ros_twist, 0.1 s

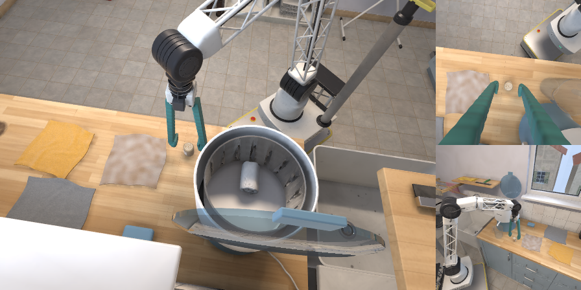R 780 37 91, 0 0 -100, -71 70 0, 80. Camera 995 444 913, -32 -35 -88, -80 60 5

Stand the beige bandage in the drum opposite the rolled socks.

twist: {linear: {x: 0.001, y: 0.000, z: -0.130}, angular: {x: -0.01, y: -0.02, z: 0.00}}
gripper: {position: 0.080}
